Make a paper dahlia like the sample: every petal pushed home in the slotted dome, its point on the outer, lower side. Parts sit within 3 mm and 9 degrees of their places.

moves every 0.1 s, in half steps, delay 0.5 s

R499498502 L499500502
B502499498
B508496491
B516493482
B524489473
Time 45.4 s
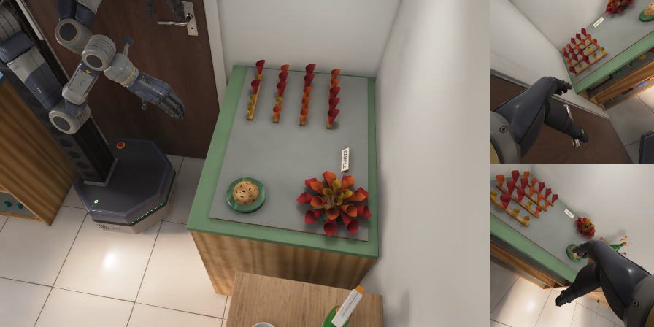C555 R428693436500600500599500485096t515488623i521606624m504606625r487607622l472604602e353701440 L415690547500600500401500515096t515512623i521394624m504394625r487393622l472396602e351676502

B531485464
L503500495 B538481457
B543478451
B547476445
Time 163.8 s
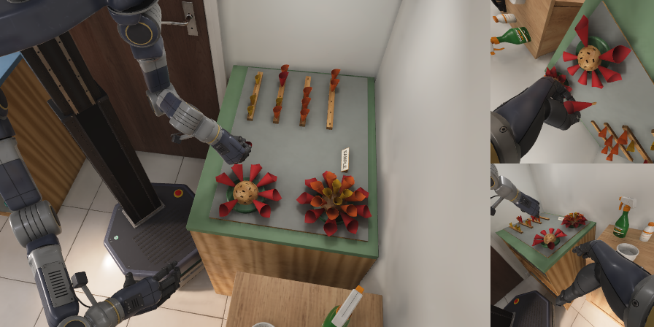C555 R429719323496572569598490516096t515488623i521606624m504606625r487607622l472604602e364691343 L488716414555554563467444576009t515470624i516437625m507455563r490458556l478459551e426708462

L491548428526518520500
L494548437526518520500
L497544449526518520500
L498542459525516518500
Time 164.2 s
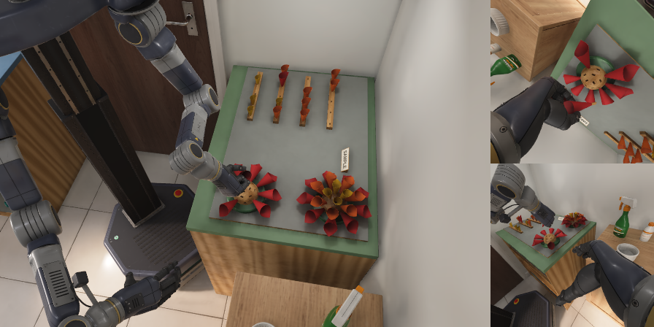C555 R430719323496572569598490516096t515488623i521606624m504606625r487607622l472604602e363691344 L487725390560545566485425564009t515470623i516437625m507455563r490458556l478459551e458699443

L498540469521514517500
L497536480518512514500
L498530494513508511500
L500524506508506508500
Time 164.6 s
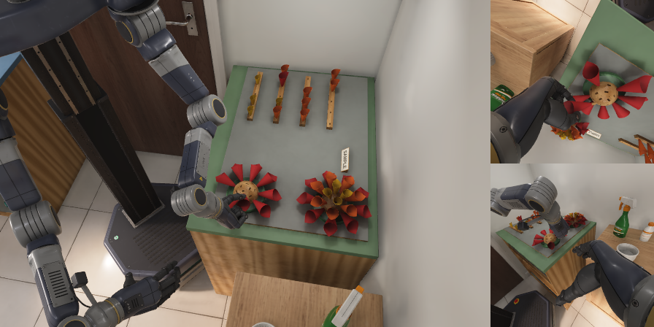C555 R429719323496572569598490516096t515488623i521606624m504606625r487607622l472604602e363691344 L486734376563539568501413549009t515470623i516437625m507455563r490458556l478459551e461692428

L500518516503504505500
L501510518
L500504516500500500500
L501500510
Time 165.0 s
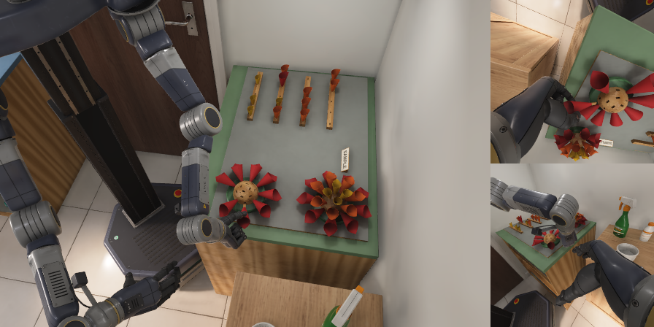C555 R429719323496572569598490516096t515488623i521606624m504606625r487607622l472604602e363691344 L485744367565534568518406530009t515470623i516437625m507455563r490458556l478459551e457685413

hold
L499498504
hold
hold
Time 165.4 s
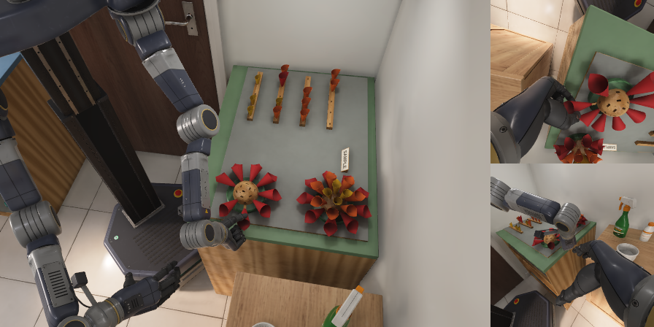C555 R429719323496572569598490516096t515488623i521606624m504606625r487607622l472604602e363691344 L485747370566535567522406527009t515470623i516437625m507455563r490458556l478459551e457686414

hold
hold
L499502504501500502500
L499502504503500503500
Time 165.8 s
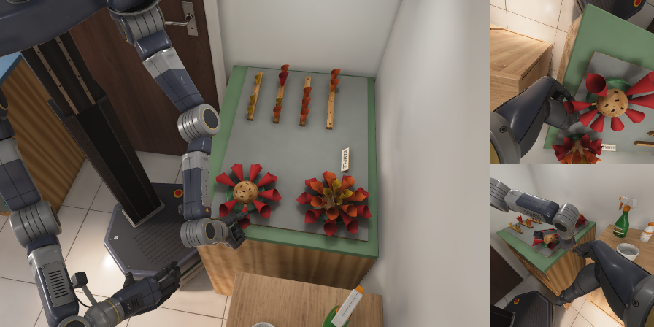C555 R429719323496572570598490516096t515488623i521606624m504606625r487607622l472604602e363691344 L485747371566534567522406527009t515470623i516437625m507455563r490458556l478459551e457687415

L500502506
L500500506
L500500508
L500500508
hold
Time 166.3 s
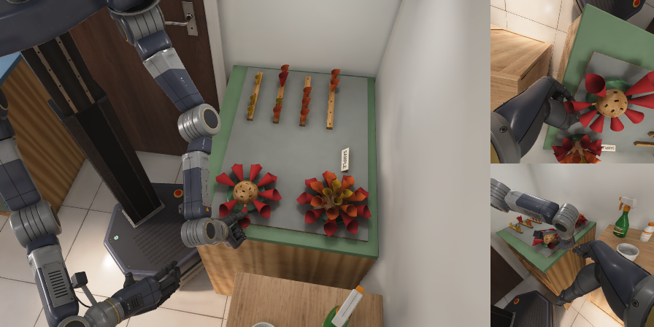C555 R429719323496572569598490516096t515488623i521606624m504606625r487607622l472604602e363691344 L485748371565534567522406526009t515470623i516437625m507455563r490458556l478459551e457687415

hold
hold
L499498504
L500500506
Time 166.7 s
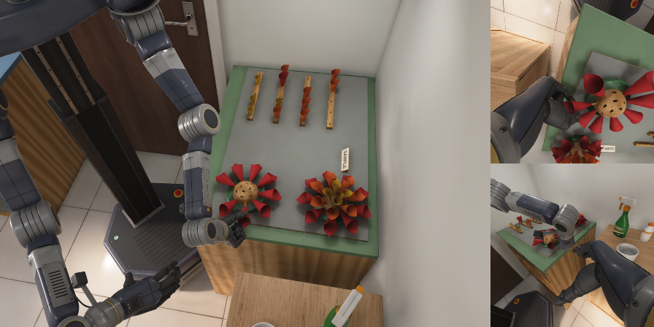C555 R429719323496572569598490516096t515488623i521606624m504606625r487607622l472604602e363691344 L485748372565534568523406526009t515470623i516437625m507455563r490458556l478459551e457687416

L500500506
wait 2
L499498504
L500500508
L501500510
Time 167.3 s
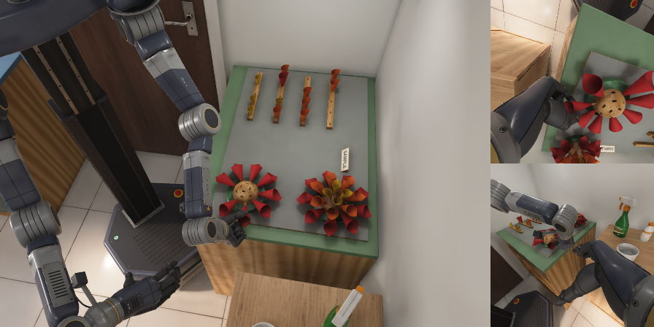C555 R429719323496572570598490516096t515488623i521606624m504606625r487607622l472604602e363691344 L485748373565534568523406525009t515470623i516437625m507455563r490458556l478459551e457687416

L499500511
L499502513
L499502513
hold
L500500506
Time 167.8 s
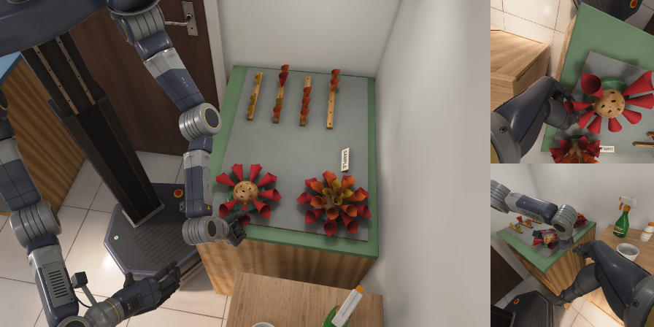C555 R429719323496572570598490516096t515488623i521606624m504606625r487607622l472604602e363691344 L485749374565534568523406525009t515470623i516437625m507455563r490458556l478459551e458688418

hold
hold
hold
Lt501497499i500504499
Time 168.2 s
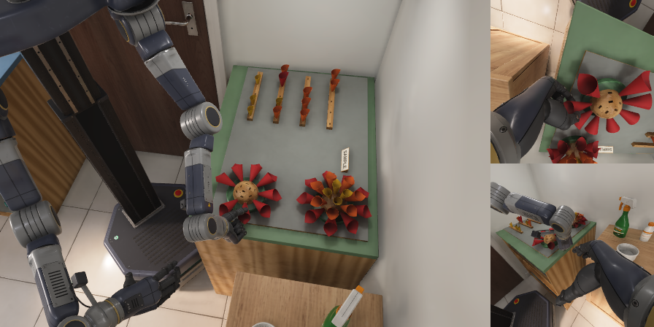C555 R429719323496572569598490516096t515488623i521606624m504606625r487607622l472604602e363691344 L485749376565534568523406526009t515470623i516437625m507455563r490458556l478459551e458689420

Lt501500500i500501500
Lt500501500i500498500
Lt500503500i500497500
Lt499504500i500496500
Lt500508500i500492500m500501503r500501502l500501501
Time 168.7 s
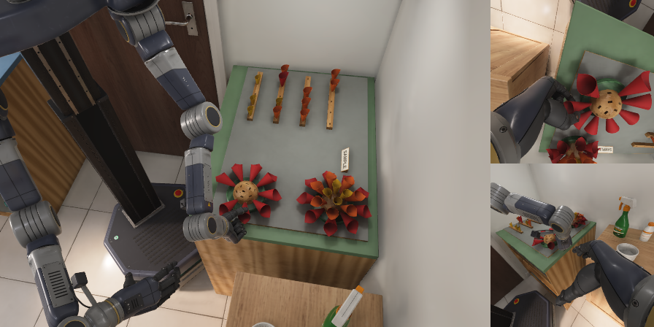C555 R429719323496572570598490516096t515488623i521606624m504606625r487607622l472604602e363691344 L485749376565534568523406526009t515470623i515437625m507455563r490458556l478459551e458689420

Lt500508501i500492501m500501506r500503503l501503503
Lr500501506l500502505
Li500497500m500500506r500500504
Lm500500506r500501503l500500502
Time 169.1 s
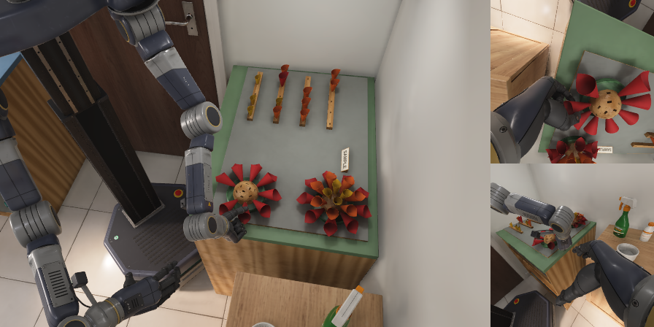C555 R429719323496572569598490516096t515488623i521606624m504606625r487607622l472604602e363691344 L485749376565534568523406525013t515473624i515434625m507455563r490458556l478459551e458689420

Li500499500r500500502l501500502
Lt501501500r500500502
L494494500r500500502
L484486496r500500502l500500502
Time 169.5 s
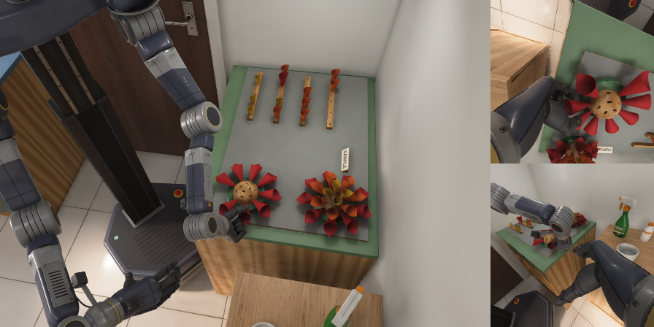C555 R429719323496572570598490516096t515488623i521606624m504606625r487607622l472604602e363691344 L485749376565534568523406525024t514481624i515426625m507457569r490460561l478461555e458689420

L475478492r500500502
L471474491498498501500
L474472496494498500500l500500501
L483472507489496497500
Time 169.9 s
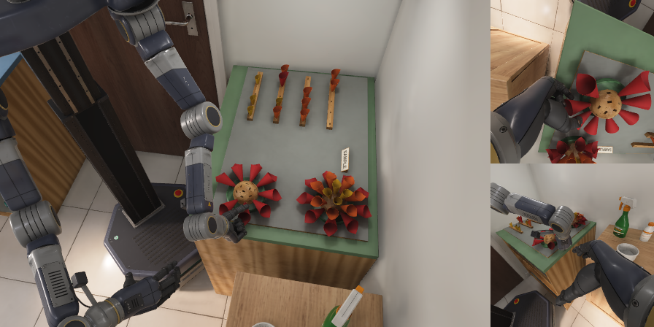C555 R429719323496572569598490516096t515488623i521606624m504606625r487607622l472604602e363691344 L485749376565534568523406525026t515481624i515425625m507457574r490460564l479461557e458689420

L491472519481492497500
L497470528474490496500
L499470535469490494500
L501470541467488494500
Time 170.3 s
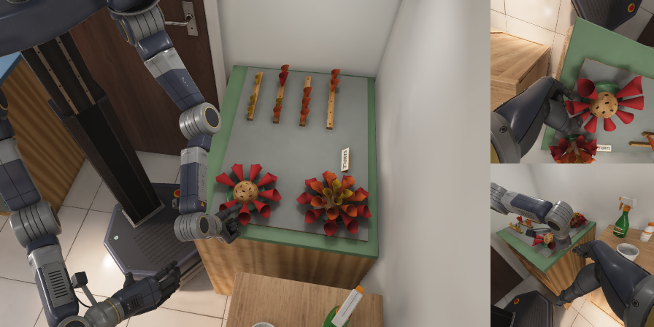C555 R429719323496572570598490516096t515488623i521606624m504606625r487607622l472604602e363691344 L480745374565535567523406527026t515482624i515425625m507457574r490460566l479461559e457689419

L502468547465486495500e485532578
L504468553465486495500
L506468561466486497500
L507468566466484497500
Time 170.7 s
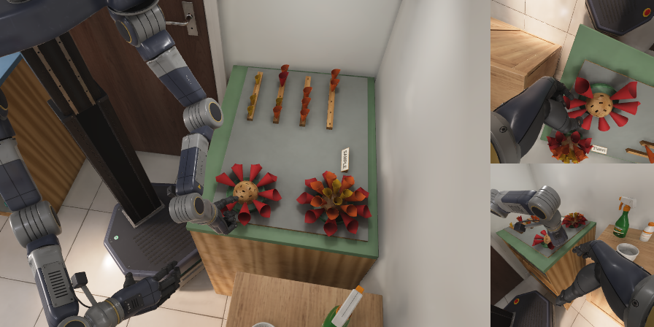C555 R429719323496572570598490516096t515488623i521606624m504606625r487607622l472604602e363691344 L478738379562546564517413546026t515482624i515425625m507457574r490460566l478461560e458696432

L509468574468482496500
L511470580468482498500
L514472585468480498500
L516474593470478496500
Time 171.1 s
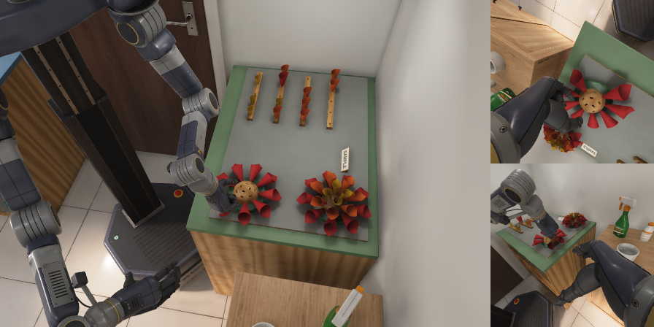C555 R429719323496572570598490516096t515488623i521606624m504606625r487607622l472604602e363691344 L479732390557561555509428569026t515482624i515425625m507457574r490460566l478461560e450704451

L518478601472478495500
L520484606472478497500
L520488608474476496500
L523492610476474496500
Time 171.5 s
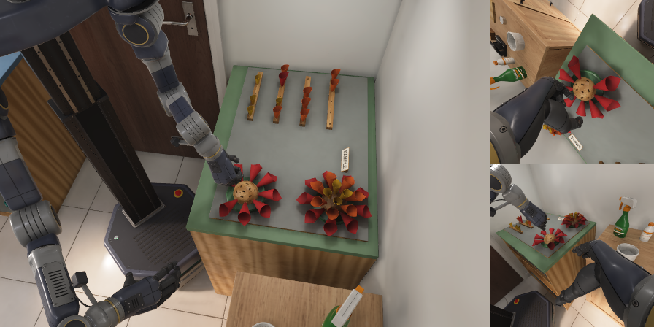C555 R429719323496572570598490516096t515488623i521606624m504606625r487607622l472604602e363691344 L482726407551573546496449586026t515482624i515425625m507457574r490460566l478461560e420708461

L525496609479474497500
L525500609481474497500e514500459
L527504609482474494500e530508465
L528508606482474494500e542514481
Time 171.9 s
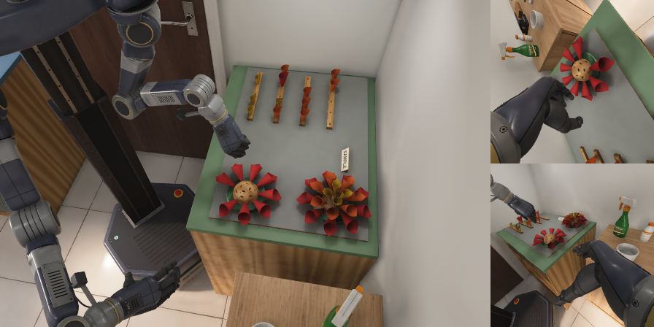C555 R429719323496572570598490516096t515488623i521606624m504606625r487607622l472604602e364691343 L485722426546580538482466592026t515482624i515425625m507457574r490460566l479461560e398704456

L528510606484476494500e552518495
L530514606486478495500e560520507
L531518603489480497500
L533520603493486496500
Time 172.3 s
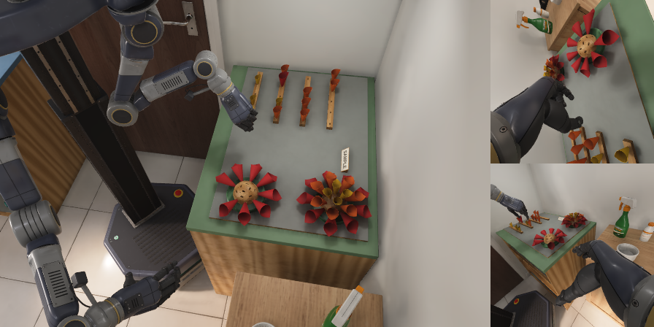C555 R429719323496572569598490516096t515488623i521606624m504606625r487607622l472604602e364691343 L491722450541585533463482591026t515482624i515425625m507457574r490460566l479461560e393701446

L535522600495492497500
L536526598
L538530596
L541532595
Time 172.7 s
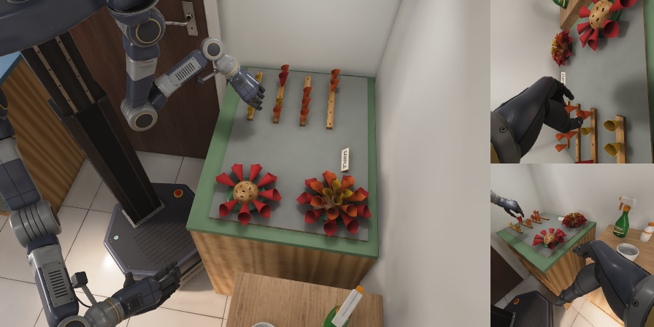C555 R429719323496572569598490516096t515488623i521606624m504606625r487607622l472604602e364691343 L498725476539587530445496583026t515482624i515425625m507457574r490460566l479461560e408706446

L541532586
L538530575
L532528560
L528524544
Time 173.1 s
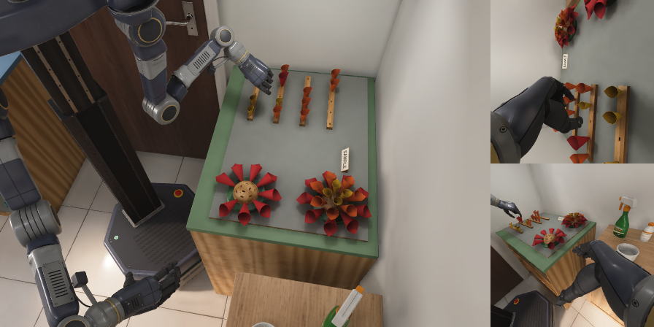C555 R429719323496572569598490516096t515488623i521606624m504606625r487607622l472604602e364691343 L505730495539587529442499582026t515482624i515425625m507457574r490460566l479461560e420708453

L527520532
L525518524
L519516518
L514512513
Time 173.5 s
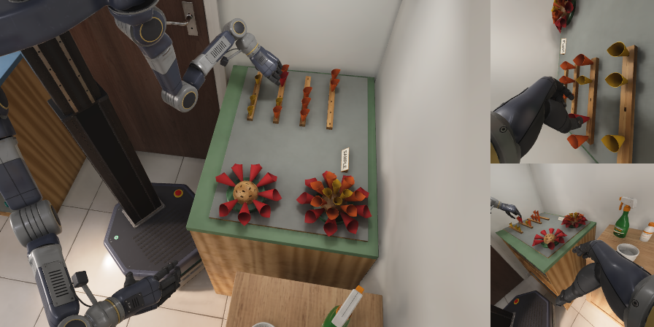C555 R430719323496572569598490516096t515488623i521606624m504606625r487607622l472604602e364691343 L515737513539587529442498581026t515482624i515425625m507457574r490460566l479461560e434708464

L508506508
L505502505
L502500501
hold
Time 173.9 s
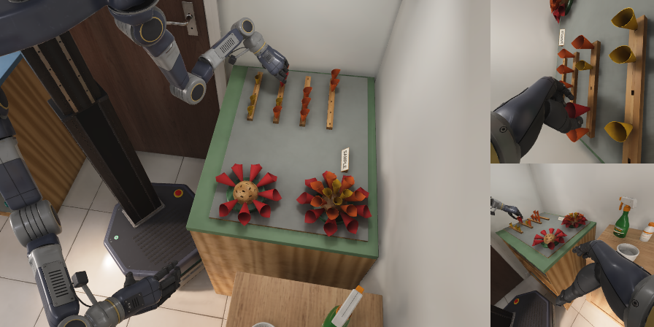C555 R430719323496572569598490516096t515488623i521606624m504606625r487607622l472604602e364691343 L521742520539587529442498581026t515482624i515425625m507457574r490460566l479461560e441705470

hold
hold
hold
hold
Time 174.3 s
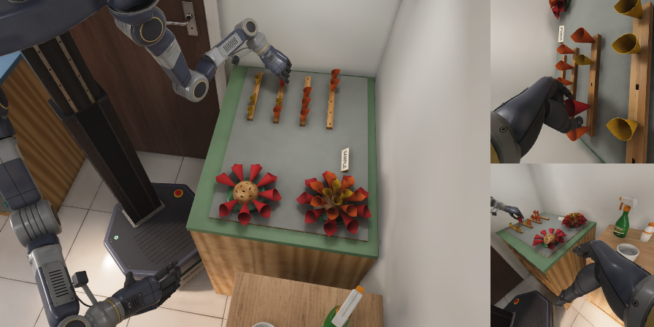C555 R430719323496572569598490516096t515488623i521606624m504606625r487607622l472604602e364691343 L523743522539587530442498581026t515482624i515425625m507457574r490460566l479461560e443705472

hold
L496498501
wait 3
Lt500491500i500508500
L499498502t500488500i500512500
Lt499488500i500512500
Lt500499499i500502499
L498498501t500495498i501506498m500500499r500499498l500499499
L498496501t501492497i501508497m500500497r500500497l501500497
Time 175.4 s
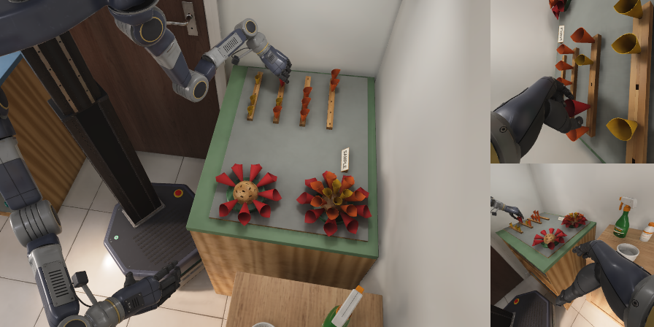C555 R430719323496572569598490516096t515488623i521606624m504606625r487607622l472604602e364691343 L523743522539587530442498581026t515482624i515425625m507457574r490460566l479461560e443705472

L498484501l501499497
L498472501t501491498i501508498m500500497r500500497
L498470499502500499500m500500497r500500497l501500498
L495472495504504499500m500500497l500500498
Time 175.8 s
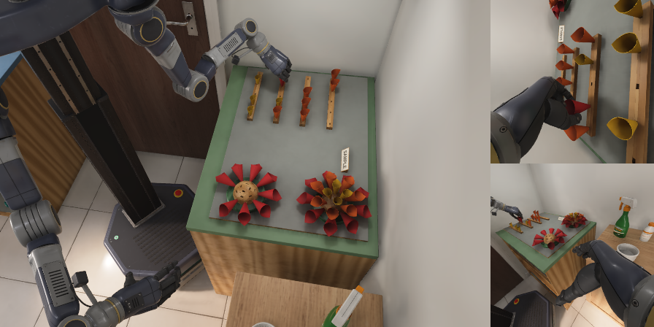C555 R430719323496572569598490516096t515488623i521606624m504606625r487607622l472604602e364691343 L523743522539587530442498581015t515475624i515433625m507457574r490460565l478461559e443704472

L492476492510508497500m500500497r500500497l500500498
L488476487515514494500
L484476479521520492500t500493499m500500497r500499497l500499498
L481476474525522493500
